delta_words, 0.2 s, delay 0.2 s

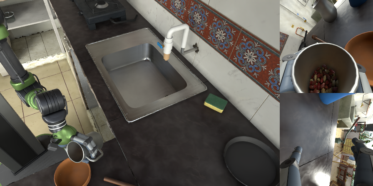R -432 704 -62, 59 57 -56, 42 -82 -39, 126, tips 0 -75 146, 12 74 147, -12 74 147. L -179 689 295, 73 50 -48, -64 74 -20, 28, tips 0 20 142, 12 -29 144, -12 -22 144. Camera 1740, 0 76 65, 100 0 0

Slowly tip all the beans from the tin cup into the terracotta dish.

R right 0i500500500m500500500 L left 1 down 1 tipaway 2 tipright 1 close 15t500479492i500508500m500514497
